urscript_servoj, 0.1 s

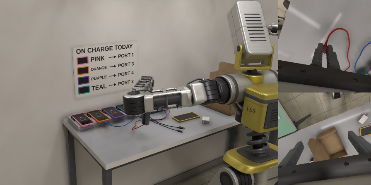R joints 0 125 30 120 -45 94 -139, 290 -281 1139, 0 0 -100, 0 100 0, 110. L joints 58 82 -62 122 84 -89 -23, 343 347 896, 0 0 -100, 88 47 0, 11. Torso joints 380. Base. Camera -833 935 1518, 85 -40 -33, -42 -91 2
servoj([0.0082, 2.1836, 0.5224, 2.0993, -0.7844, 1.6388, -2.4182]) # right
rq_move(0) # right
servoj([1.0106, 1.4226, -1.0760, 2.1293, 1.4689, -1.5587, -0.3929]) # left
rq_move(229) # left
set_torso([0.380])
set_base([0.000, 0.000, 0.0000])

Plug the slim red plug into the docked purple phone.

servoj([0.0073, 2.1840, 0.5225, 2.0986, -0.7844, 1.6385, -2.4187]) # right
servoj([1.0748, 1.3336, -1.0786, 1.9741, 1.4659, -1.6196, -0.2067]) # left
rq_move(255) # left
set_base([0.000, 0.000, -0.0002])
